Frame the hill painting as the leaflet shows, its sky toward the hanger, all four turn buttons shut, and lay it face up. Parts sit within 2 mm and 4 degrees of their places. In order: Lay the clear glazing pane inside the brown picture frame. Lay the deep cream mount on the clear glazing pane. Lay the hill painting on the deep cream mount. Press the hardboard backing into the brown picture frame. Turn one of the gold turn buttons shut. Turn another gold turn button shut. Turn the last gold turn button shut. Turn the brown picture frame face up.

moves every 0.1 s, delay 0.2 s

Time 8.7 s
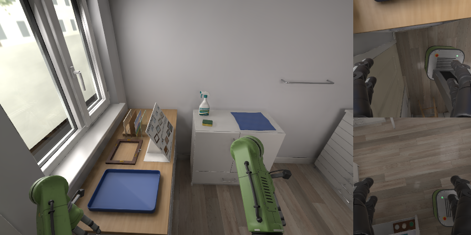C532 R581641337549587489478500402126t518426647i518574647m482574647r482426647e548609270 L405671325500600500598500480126t518574647i518426647m482426647r482574647e444625261 E511532

E460589
E464580
E476553
hold
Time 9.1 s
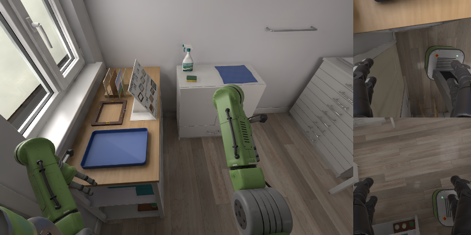C548 R567636349550587495491500400126t518426647i518574647m482574647r482426647e543604278 L394665315500600500600500493126t518574647i518426647m482426647r482574647e441620256 E504548

hold
hold
hold
hold
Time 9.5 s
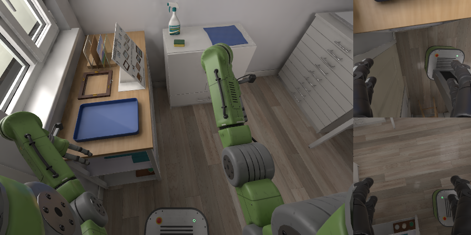C556 R559633355550587498497500400126t518426647i518574647m482574647r482426647e540602283 L389663310500600500600500499126t518574647i518426647m482426647r482574647e439617255 E500556

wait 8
B502498502
B504494506
B507490510
B509487514
B512484517
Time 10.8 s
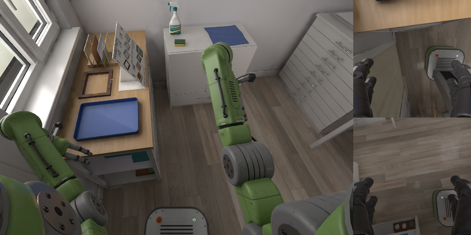C556 R560633355550587499497500400126t518426647i518574647m482574647r482426647e541602283 L389663311500600500600500499126t518574647i518426647m482426647r482574647e440618255 E500556

B515480521
B518477525
B521474529
B523471532
